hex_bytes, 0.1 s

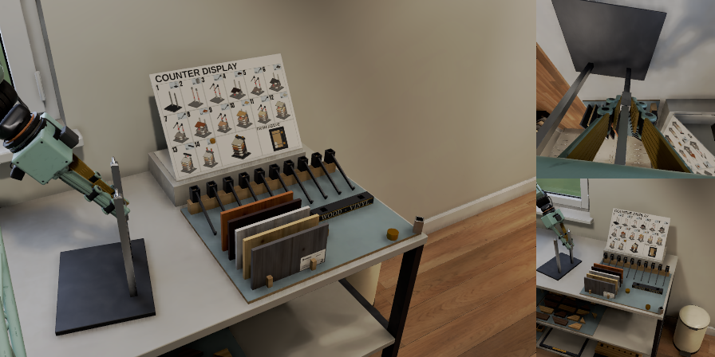R -325 643 915, 57 80 18, -30 0 95, 22. Base. Camera 809, 1 53 85, 100 -2 0

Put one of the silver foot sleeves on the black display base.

8997FF8D9800800800F22800800800
